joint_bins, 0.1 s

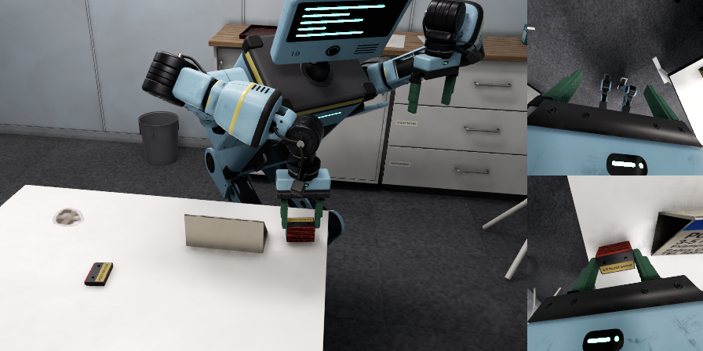R joints 2 135 40 108 120 -71 -107, 530 -290 48, 0 1 -100, -51 -86 -1, 61. L joints 163 25 -82 88 -61 111 -110, 503 109 243, 0 0 -100, 0 -100 0, 110. Torso joints 152. Camera 1267 -873 652, -74 49 -46, 54 84 2

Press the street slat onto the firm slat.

128 128 128 128 128 129 128 190 128 128 128 128 128 128 128 255 128
